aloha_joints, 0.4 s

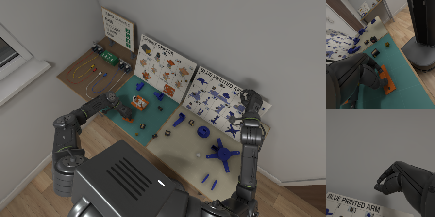R joints 11 33 2 121 20 -42 48, 585 -278 392, 76 37 -54, 65 -37 67, 0, tips 13 31 104, 13 47 105, 5 37 62, -8 33 55, -18 33 50. L joints 41 48 -67 62 110 -68 -102, 446 302 17, -6 0 -100, 13 99 0, 10, tips 13 -23 105, 13 -53 105, 5 -37 55, -8 -34 49, -18 -34 44. Torso joints 844. Base. Camera 119 -85 1049, 40 16 -90, 30 -95 -4
[0.715, 0.842, -1.168, 1.075, 1.914, -1.182, -1.785, 0.12, 0.013, -0.023, 0.105, 0.013, -0.053, 0.105, 0.005, -0.037, 0.055, -0.008, -0.034, 0.049, -0.018, -0.034, 0.044, 0.200, 0.570, 0.041, 2.114, 0.340, -0.725, 0.844, 0.00, 0.013, 0.031, 0.104, 0.013, 0.047, 0.105, 0.005, 0.037, 0.062, -0.008, 0.033, 0.055, -0.018, 0.033, 0.050, 0.844, 0.000, 0.000, 0.000]

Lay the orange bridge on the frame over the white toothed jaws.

[0.739, 0.922, -1.155, 1.221, 1.907, -1.200, -1.688, 0.00, 0.013, -0.032, 0.103, 0.014, -0.045, 0.103, 0.005, -0.037, 0.054, -0.009, -0.035, 0.048, -0.018, -0.034, 0.044, 0.199, 0.570, 0.042, 2.116, 0.340, -0.725, 0.844, 0.00, 0.012, 0.031, 0.104, 0.013, 0.047, 0.105, 0.005, 0.037, 0.062, -0.008, 0.033, 0.056, -0.018, 0.033, 0.050, 0.844, 0.000, 0.000, 0.001]
